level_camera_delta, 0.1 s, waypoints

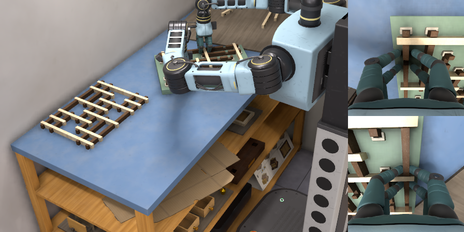R 69 1071 1893, 0 100 0, -13 0 99, 5, tips 19 -10 130, 19 11 130, -19 12 130, -19 -10 130. L -33 1070 1656, 0 100 1, -13 -1 99, 19, tips 19 18 131, 19 -18 131, -19 -18 131, -19 18 131. Base. Camera 1911, -3 60 80, 100 6 0

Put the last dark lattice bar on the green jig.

R500502500500502500495t500520490i499468480m500465475r500533477 L500499499500502500491t500495500i500504500m500504500r500496500 B500500500
